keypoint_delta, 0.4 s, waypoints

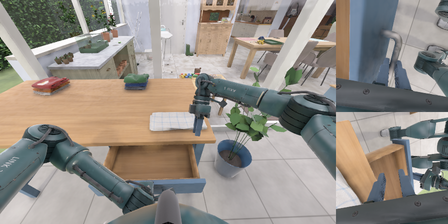R 122 400 358, -13 86 -50, 2 -50 -87, 28. L -73 569 159, -1 95 32, 4 32 -95, 13. Base. Head 0 39. Camera 1305, 0 63 78, 100 0 0

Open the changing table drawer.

R500500500 L500501490499499502501509478 B500500500 E500500
